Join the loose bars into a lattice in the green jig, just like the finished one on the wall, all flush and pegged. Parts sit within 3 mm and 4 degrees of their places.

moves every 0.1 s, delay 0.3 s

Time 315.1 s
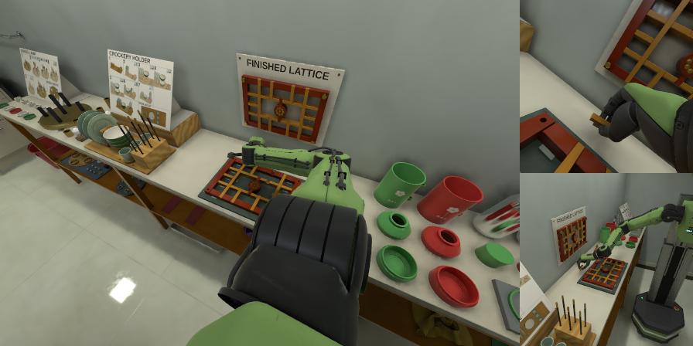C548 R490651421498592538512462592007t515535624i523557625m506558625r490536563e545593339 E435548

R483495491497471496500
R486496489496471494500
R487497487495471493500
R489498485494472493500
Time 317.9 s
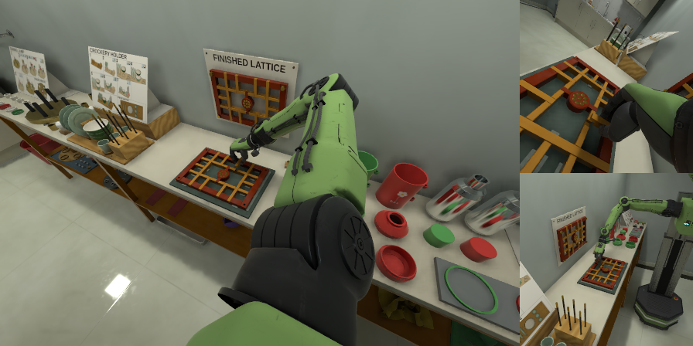C548 R475648403492600505410491543007t515535624i523557625m506558625r490536563e537553354 E435548

hold
hold
hold
hold
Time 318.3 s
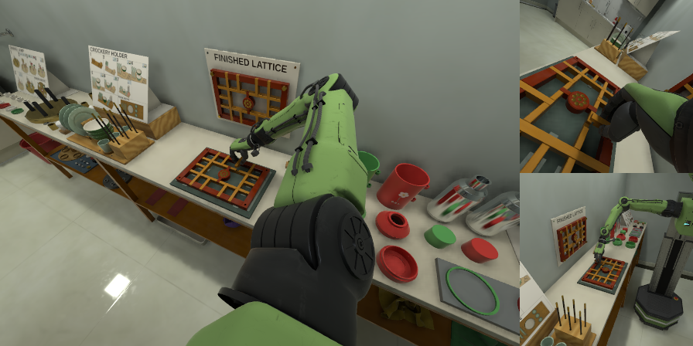C548 R475648402492600505410491543007t515535624i523557625m506558625r490536563e537553353 E435548

hold
R501500500500500499500
R502501500
R501501500500500499500
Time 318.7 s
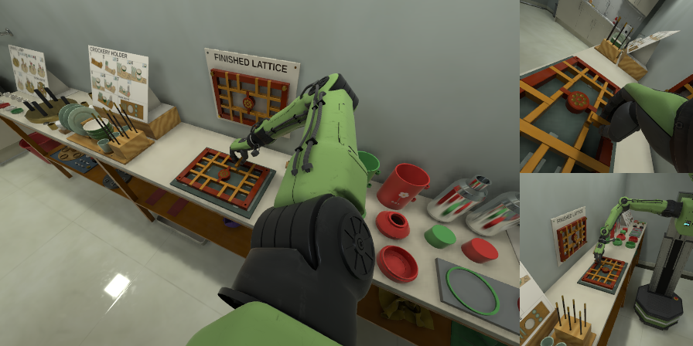C548 R475648402492600505410491543007t515535624i523557625m506558625r490536563e538553353 E435548

hold
hold
hold
hold
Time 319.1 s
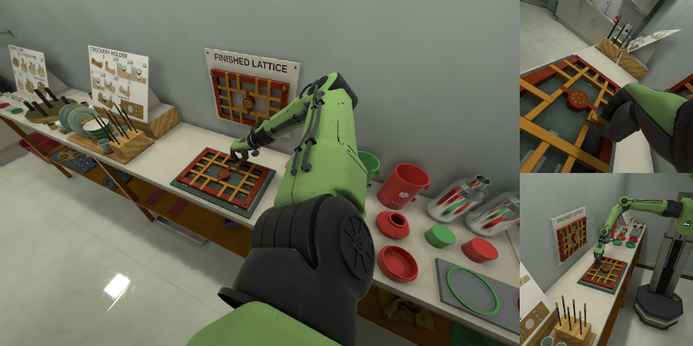C548 R476649402494600505410492543007t515535624i523557625m506558625r490536563e537552353 E435548

R500502500
R500508500e500508500
R500515500e500515500
R500517500e500516500
R500512500e499511500
hold
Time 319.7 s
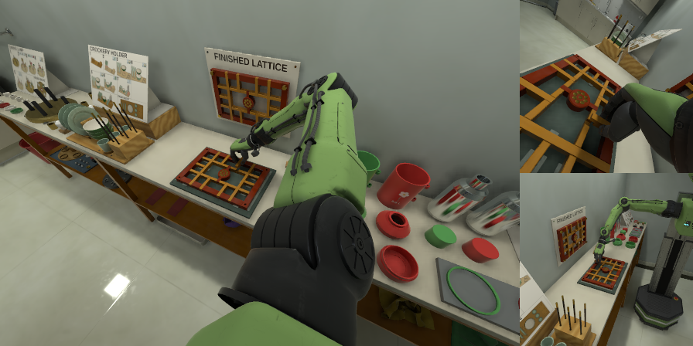C548 R476649402494600505410492543007t515535624i523557625m506558625r490536563e537552354 E435548

R500500499
hold
hold
hold
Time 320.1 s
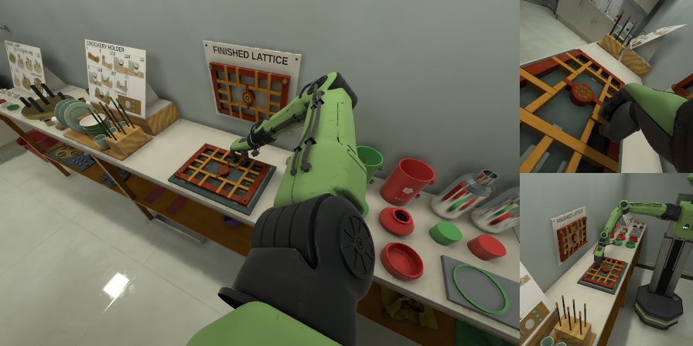C548 R476649402494600505410492543007t515536624i523557625m506558625r490536563e537552353 E435548

R500502500
R500504500
R500505500
hold
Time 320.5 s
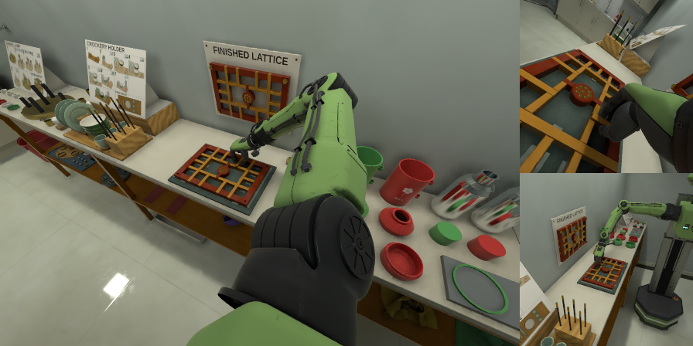C548 R476649402494600505410492543007t515536624i524557625m506558625r490536563e537552353 E435548

hold
hold
hold
Rt501510497i499495498m500496498r500499501
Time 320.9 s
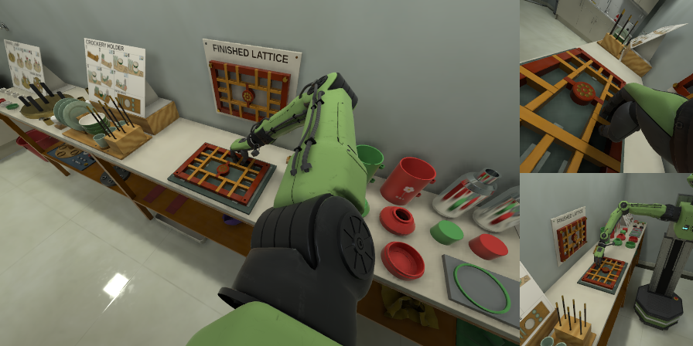C548 R475648403494600505410492543007t515535624i523557625m506558625r490536563e537552353 E435548

Rt500501500i500499500m500499500r500500501
Rt500499500i500501500m500501500r500501500
Rt500497500i500502500m500503500r500501499
Rt500497500i500504500m500504500
Rt500493500i500508500m500508500r500500501
Rr500502502
Ri500505500r500502503
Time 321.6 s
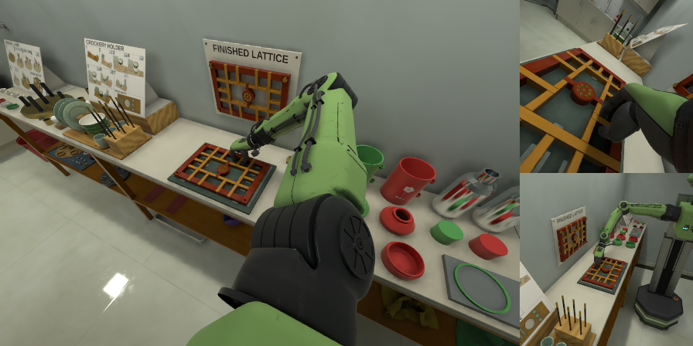C548 R476648403494600505410492543011t515533624i524559625m506560625r490537563e537552353 E435548

Rr500502502
R500497500e499496500
R500491500r500501501e499491500
R500483499t500499500e500483500
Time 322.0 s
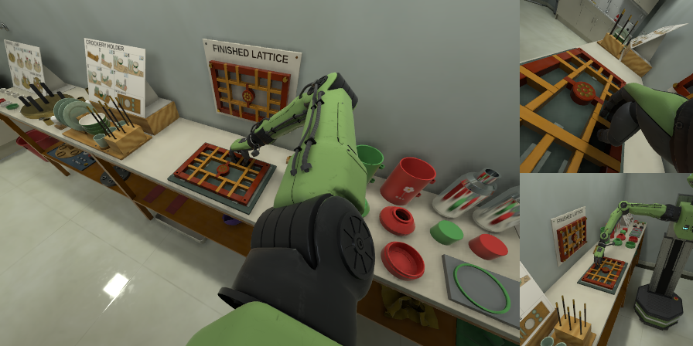C548 R476649402494600505410492543025t515527624i524567625m506567625r490538565e537552353 E435548

R500477499e500478500
R500472499e499475500
R500471499e498475501
R500472499e498476500
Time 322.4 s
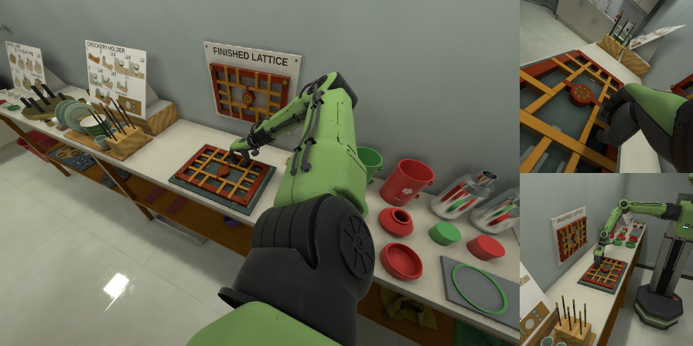C548 R476648403494600505410492543026t515526624i524567625m506567625r490540566e537552353 E435548

R501474498e499477500
R502475498e500477500
R502474498e500477500
R501474498e499477500
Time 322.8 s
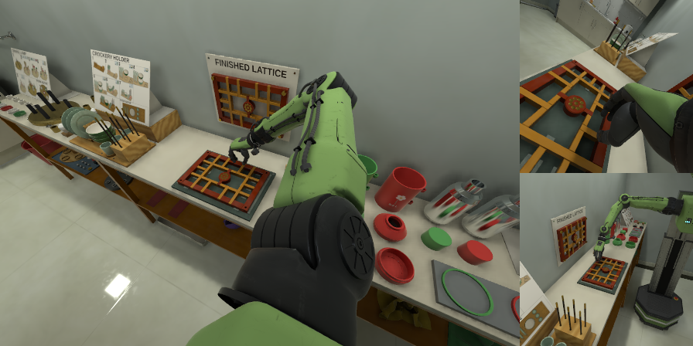C548 R475648403493600504410492543027t515526624i524567625m506567625r490540566e537552354 E435548

R501476498e500477500
R501480498e501478500
R501488498e501486500
hold
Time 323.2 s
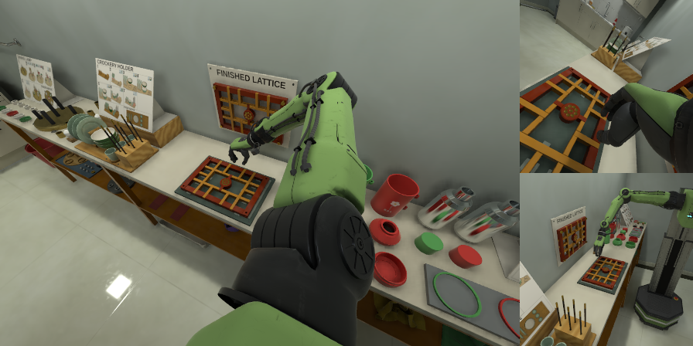C548 R475648403493600504410492543027t515526624i524567625m506567625r490540566e537552354 E435548

hold
R500500501
hold
hold
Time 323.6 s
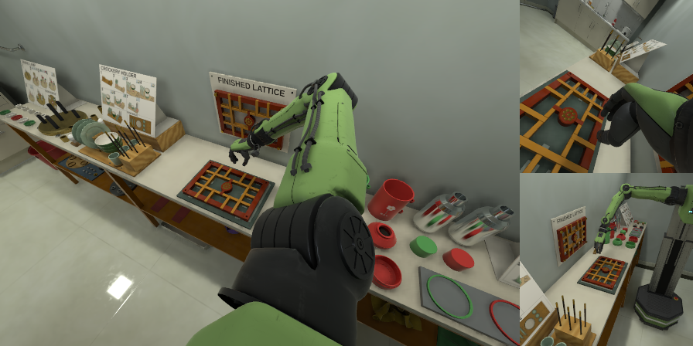C548 R476649402494600505410492543027t515526624i524567625m506567625r490540566e537552354 E435548

R511505501499502500500
R523512503498503499500
R538520505497505499500
R548523506497506499500
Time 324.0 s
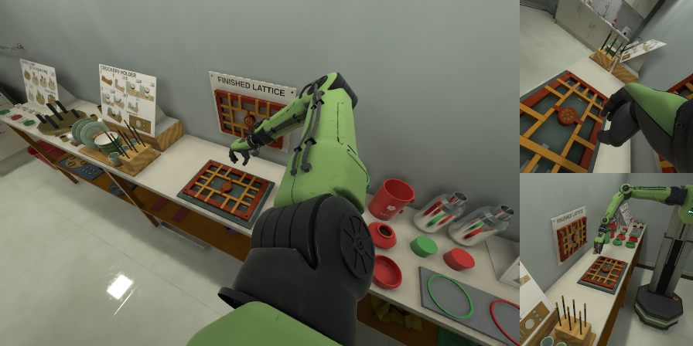C548 R476648402494600505410492543027t515526624i524567625m506567625r490540566e537552353 E435548

R554524504497507498500
R555523503497507498500
R556521501498508498500
R556520501498508498500
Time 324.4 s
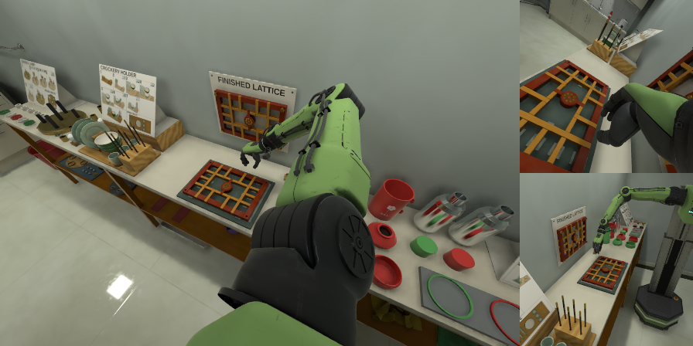C548 R490656404495600501413495549027t515526624i524567625m506567625r490540566e543558351 E435548

R556515506499509498500
R554509510501509498500
R540503510501507498500
R523500507501505498500
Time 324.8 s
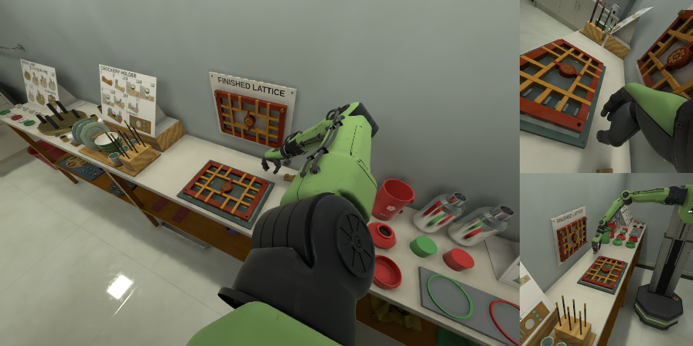C548 R514665405497600498419499559027t515526624i524567625m506567625r490540566e552566346 E435548

R511499504501503499500
R505499502
R502499501
hold
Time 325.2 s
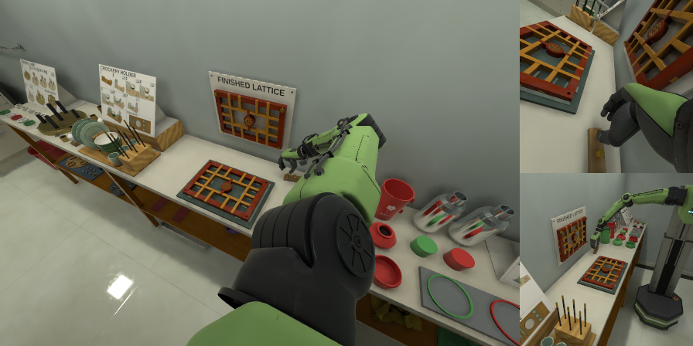C548 R531667409499600499426500567027t515526624i524567625m506567625r490540566e556570343 E435548

hold
hold
R500499501500501499500
R501498501
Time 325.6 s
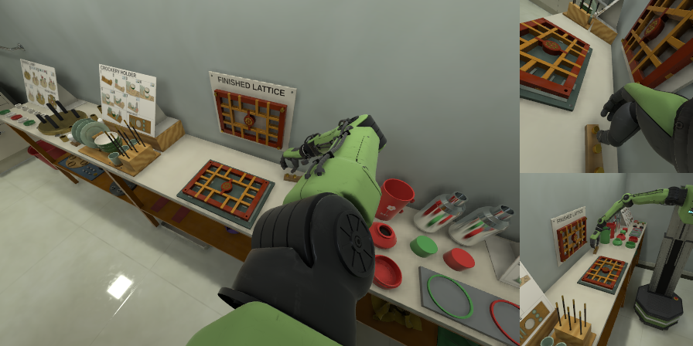C548 R532667410500600500426500568027t515526624i524567625m506567625r490540566e556570342 E435548

hold
R500499500
hold
hold
R500502500
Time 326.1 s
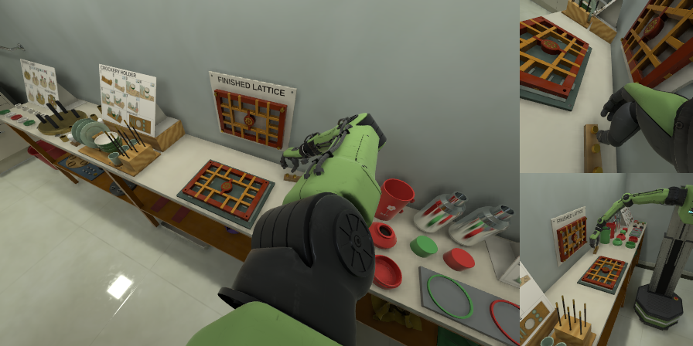C548 R533667410500600499427501568027t515526624i524567625m506567625r490540566e556570343 E435548

R500509500e500509500
R500517500e500517500
R500522500e500522500
R500521500e500521500
R500515500e500516500
hold
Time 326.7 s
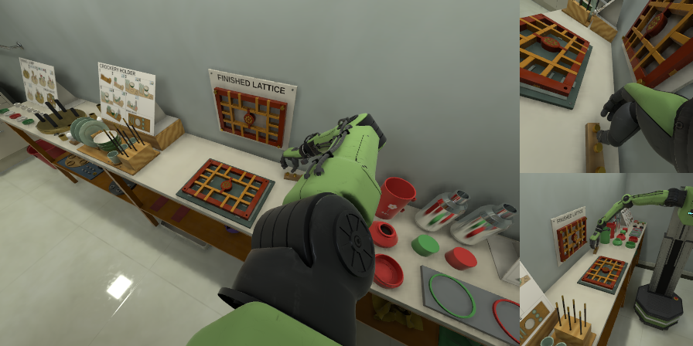C548 R533667410500600500427501568027t515526624i524567625m506567625r490540566e556570343 E435548

hold
hold
hold
R500501500
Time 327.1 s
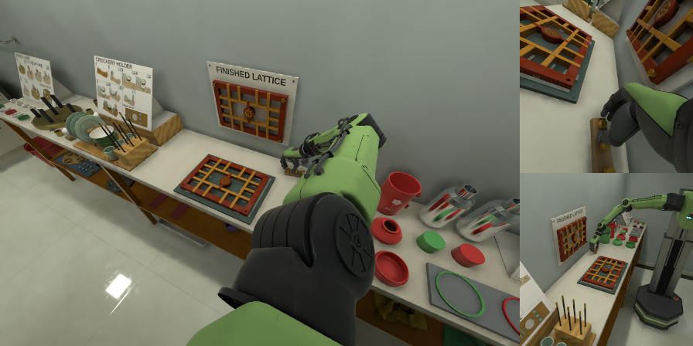C548 R533667410500600500427501568027t515526624i524567625m506567625r490540566e556570343 E435548

Rt500504500i500496500m500495500
hold
Rt500504500i500495500m500495500
Rt500504500i500495500m500495500
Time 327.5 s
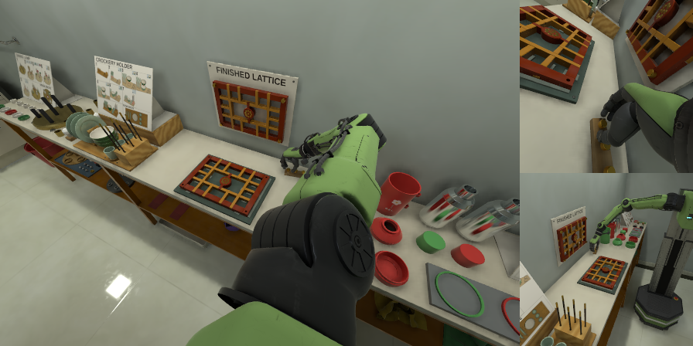C548 R533667410500600500427500568026t515526624i524567625m506567625r490540566e556570343 E435548

Ri500495500m500495500
Rt500503500i500495500m500495500
Rt500503500i500495500m500495500
Rt500504500i500495500m500495500
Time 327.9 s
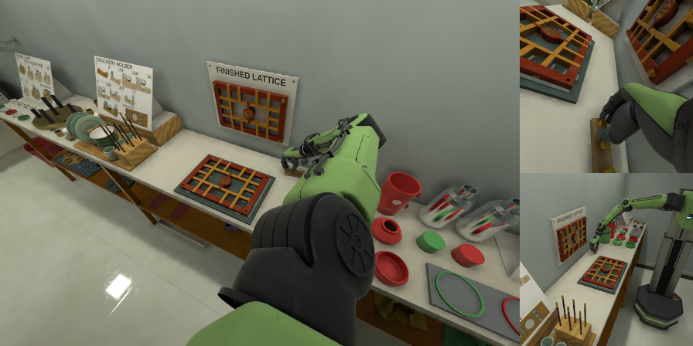C548 R533667410500600500427500568014t515531624i524561625m506560625r490540566e556570343 E435548

Rt500501500i500499500m500499500
Rt500506498i499497498m500498498r500501499
Rt501511496i498495497m500496497r500500497
Rt501513496i498494498m500495497
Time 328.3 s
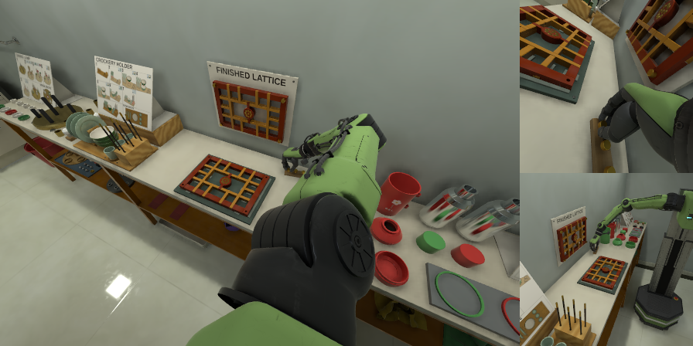C548 R533667410500600500427500568009t515532625i524557626m506556626r490540566e556570343 E435548

Rr500500497
Ri499493498m499494498r500500497
Rm499494497r500500497
Rr500500497
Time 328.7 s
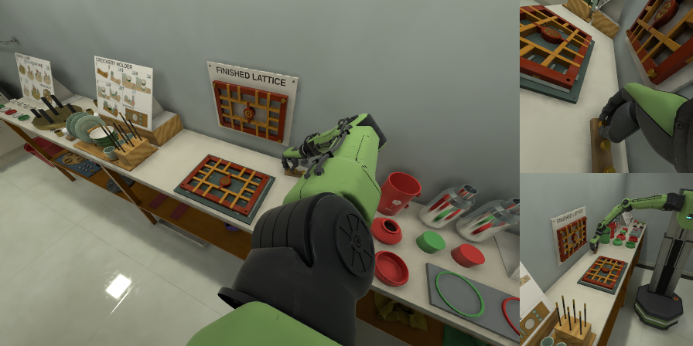C548 R533667410500600500427500568007t515534624i524557625m506556625r490540564e556570343 E435548

hold
Rr500499501
Rm500496498r500499501
Rr500499501
Rr500499501
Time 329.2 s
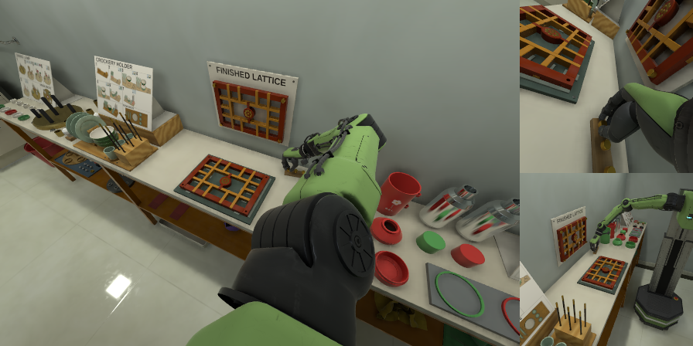C548 R533667410500600500427500568006t515534624i524557626m505555625r490540560e556570343 E435548

hold
Rr500499501
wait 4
R500499500
R500494500e500494500
R500486500e500486500
R500478499e499479501
R500474499e499475501
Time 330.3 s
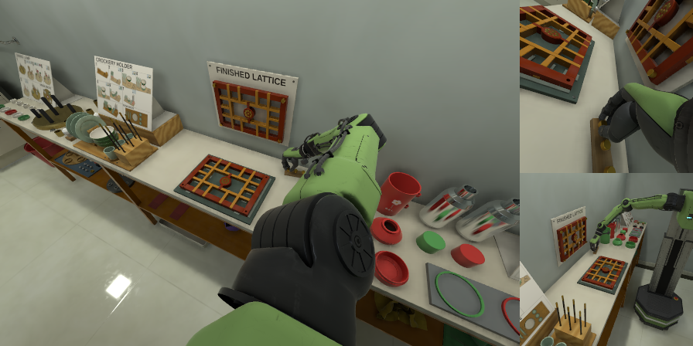C548 R533667410500600500427500568006t515535624i524557626m506555625r490538562e556570343 E435548

R500474499e499476501
R500478499e500478500
R500485499e501485499
hold
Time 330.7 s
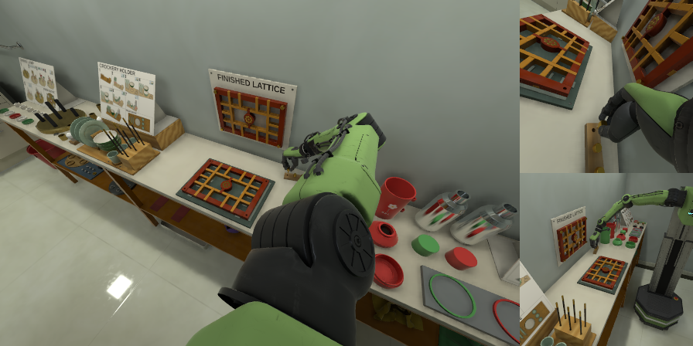C548 R533666411500600499427501568006t515535624i524557626m506555625r490538562e556571343 E435548

hold
hold
hold
hold
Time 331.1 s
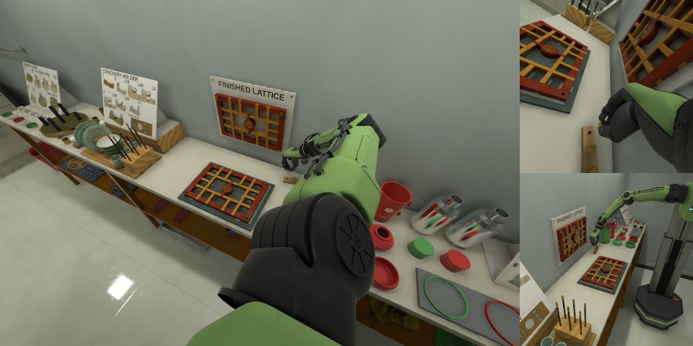C548 R533667410500600500427500568006t515535624i524557626m506555625r490538562e556570343 E435548

R490502496
R478504493
R465506488500499500500
R457506483
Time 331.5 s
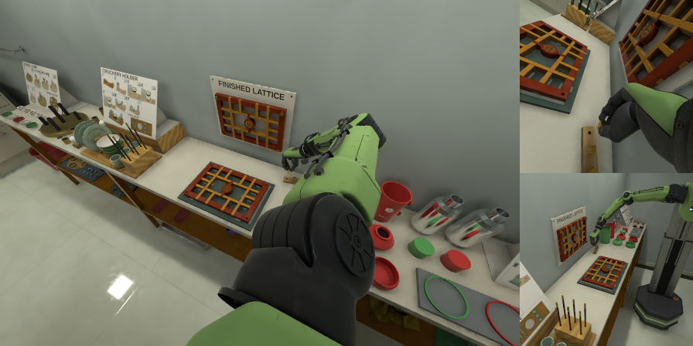C548 R532667410500600500427501568006t515535624i524557626m506555625r490538562e556570343 E435548

R453506478
R456504477501500500500
R469502481
R483501487501500500500
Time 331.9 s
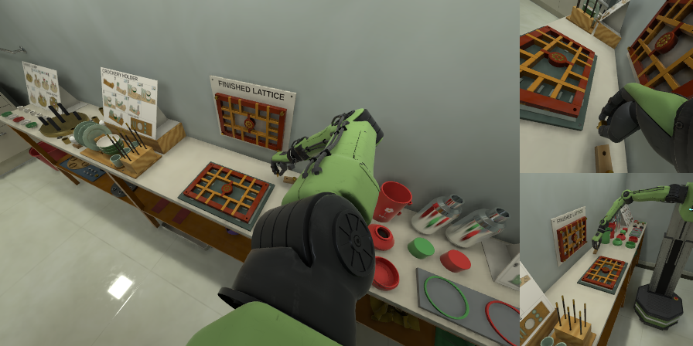C548 R517669404500600500426501568006t515535624i524557626m506555625r490538562e554568344 E435548

R493501493
R497501496
hold
hold
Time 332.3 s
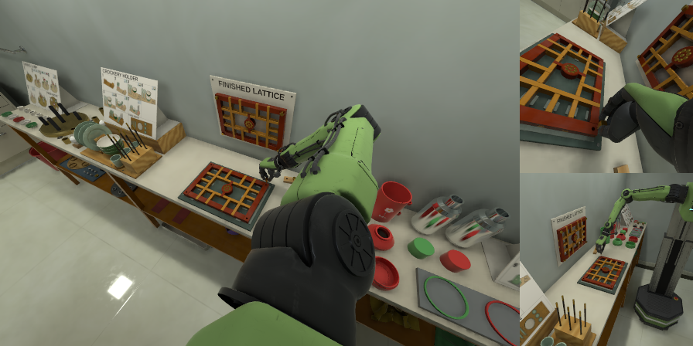C548 R506671397501600501427500568006t515535624i524557626m506555625r490538562e553566346 E435548

R499500500
hold
hold
hold
R501499500
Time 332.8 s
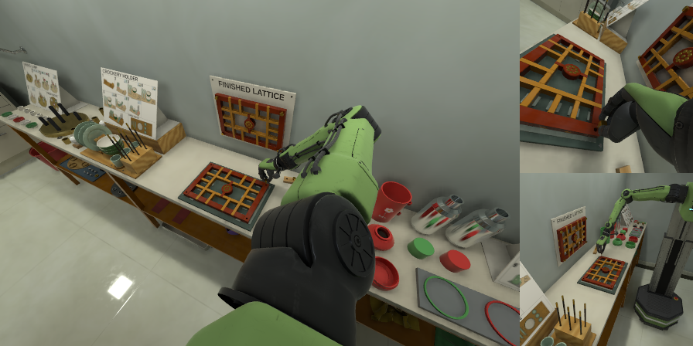C548 R505671397501600501427500568006t515535624i524557626m506555625r490538562e553566345 E435548

R501499501499501500500
R501499501
hold
hold
hold
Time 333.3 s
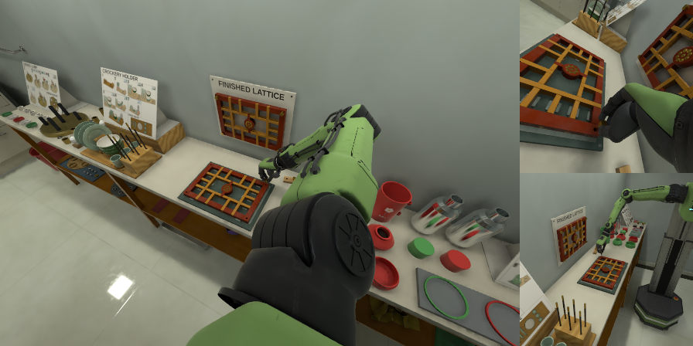C548 R506671397501600500427500568006t515535624i524557626m506555625r490538562e552566346 E435548

hold
R500502500
R500507500e500507500
R500512500e500512500
R500512500e500512500
hold
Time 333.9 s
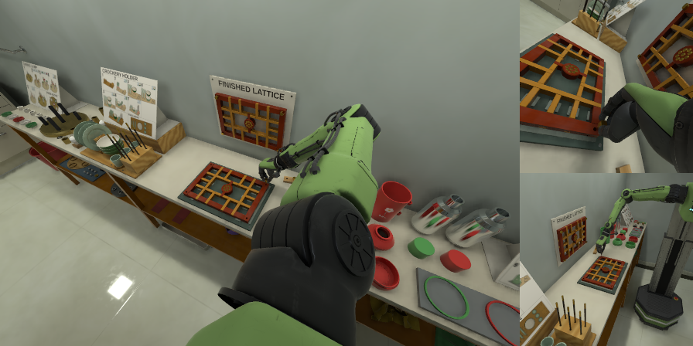C548 R506671397501600500427500568006t515535624i524557626m506555625r490538562e552566346 E435548

hold
hold
hold
hold
